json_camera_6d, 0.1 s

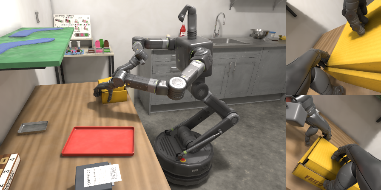R -142 -83 1355, -21 92 33, -93 -9 -35, 60, tips 15 10 125, 21 83 125, 4 87 125, -13 80 122, -27 81 110. L -240 13 1278, -23 81 54, 79 48 -38, 62, tips 15 -8 125, 21 -85 126, 4 -85 125, -12 -86 122, -27 -88 109. Base. Camera 595, 2 -91 -42
{"right": {"position": [-0.142, -0.083, 1.355], "rotation": [0.295, 0.378, -0.878, -0.933, -0.086, -0.351], "gripper": 0.060, "thumb": [0.015, 0.010, 0.125], "index": [0.021, 0.083, 0.125], "middle": [0.004, 0.087, 0.125], "ring": [-0.013, 0.080, 0.122], "little": [-0.027, 0.081, 0.110]}, "left": {"position": [-0.240, 0.013, 1.278], "rotation": [0.563, -0.337, 0.755, 0.793, 0.479, -0.378], "gripper": 0.062, "thumb": [0.015, -0.008, 0.125], "index": [0.021, -0.085, 0.126], "middle": [0.004, -0.085, 0.125], "ring": [-0.012, -0.086, 0.122], "little": [-0.027, -0.088, 0.109]}, "base": [0.000, 0.000, 0.000]}

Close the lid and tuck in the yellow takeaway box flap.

{"right": {"position": [-0.139, -0.078, 1.358], "rotation": [0.294, 0.375, -0.879, -0.944, -0.032, -0.329], "gripper": 0.064, "thumb": [0.015, 0.008, 0.125], "index": [0.021, 0.086, 0.125], "middle": [0.004, 0.087, 0.125], "ring": [-0.013, 0.086, 0.122], "little": [-0.027, 0.085, 0.110]}, "left": {"position": [-0.240, 0.013, 1.278], "rotation": [0.564, -0.336, 0.755, 0.792, 0.479, -0.379], "gripper": 0.062, "thumb": [0.015, -0.008, 0.125], "index": [0.022, -0.084, 0.125], "middle": [0.004, -0.086, 0.126], "ring": [-0.012, -0.086, 0.122], "little": [-0.027, -0.088, 0.109]}, "base": [0.000, 0.000, 0.000]}
